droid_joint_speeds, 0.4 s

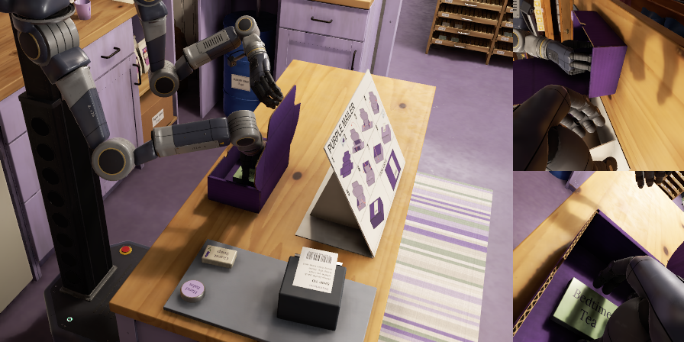R joints 14 40 -44 69 59 -81 -61, 500 -10 925, 0 0 -100, 2 100 0, 66, tips 15 6 124, 24 87 125, 7 87 125, -10 40 64, -22 39 57. L joints 43 11 -11 105 58 -94 -124, 472 258 1007, 74 -1 -67, 2 100 0, 40, tips 15 -19 124, 21 -75 126, 4 -74 125, -13 -74 122, -28 -77 109. Torso joints 687. Base. Camera 897 -1153 1810, -26 77 -59, 94 35 4

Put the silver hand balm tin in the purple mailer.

[0.18, 0.11, 0.01, 0.57, 0.06, -0.39, 0.48, 0.30, 0.000, 0.000, 0.000, 0.000, 0.000, 0.000, 0.000, 0.000, 0.000, 0.000, 0.000, 0.003, 0.002, 0.000, 0.004, 0.00, 0.00, 0.00, 0.00, 0.00, 0.00, 0.00, 0.59, 0.000, 0.000, 0.000, 0.000, 0.000, 0.000, 0.000, 0.000, 0.000, 0.000, 0.000, 0.000, 0.000, 0.000, 0.000, 0.000, 0.000, 0.000, 0.000]
